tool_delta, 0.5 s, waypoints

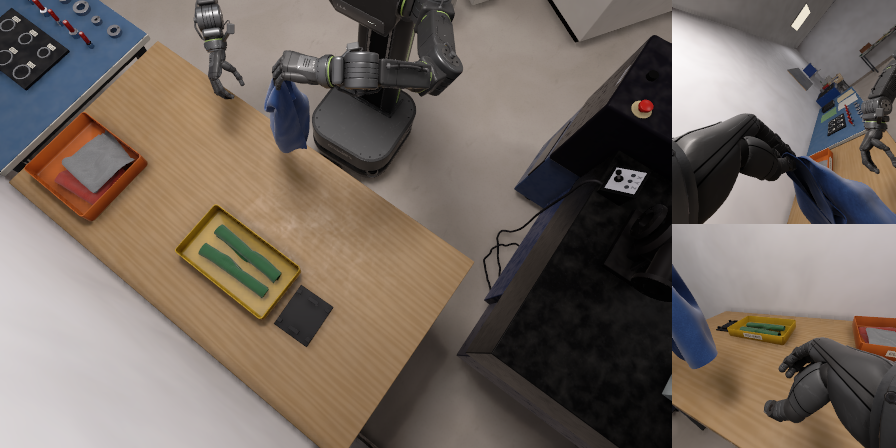R -305 1093 748, 59 71 -39, -55 0 -83, 40, tips 12 13 104, 17 65 105, 3 66 105, -11 66 102, -23 68 92. L -123 799 581, -56 82 13, 80 57 -19, 0, tips 13 -35 104, 18 -44 106, 3 -39 106, -11 -38 102, -24 -40 91. Base. Camera 2095, 0 96 28, 100 0 0

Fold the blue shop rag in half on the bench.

R500500500500500500501t500500500i500500500m500499500r500499500l500500500 L500500500t505463476i497526486m502512493r500500500l500499500 B500500500
